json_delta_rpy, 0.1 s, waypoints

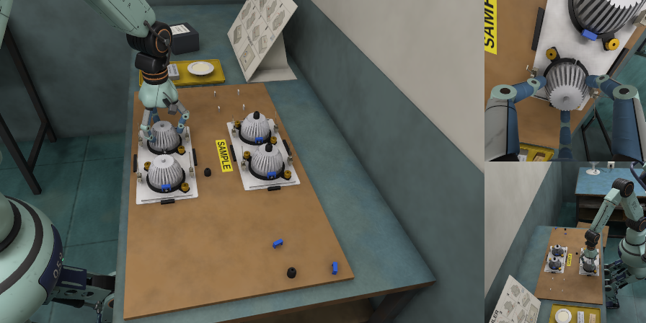R 302 274 68, 0 0 -100, -98 17 0, 70, tips 0 -42 147, 38 22 147, -38 22 147. Base. Camera 332 -469 637, 18 70 -69, 98 -21 4

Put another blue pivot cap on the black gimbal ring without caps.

{"arm": {"position": {"x": 8.0, "y": -13.9, "z": 29.9}, "rotation": {"roll": 0.0, "pitch": 0.0, "yaw": 0.5}, "grip": 0.36, "thumb": {"thumb_x": 0.0, "thumb_y": 11.8, "thumb_z": -0.1}, "index": {"index_x": -9.9, "index_y": -6.0, "index_z": 0.0}, "middle": {"middle_x": 10.4, "middle_y": -6.0, "middle_z": 0.0}}, "base": {"forward": 0.0, "left": 0.8, "turn_left": 0.0}}
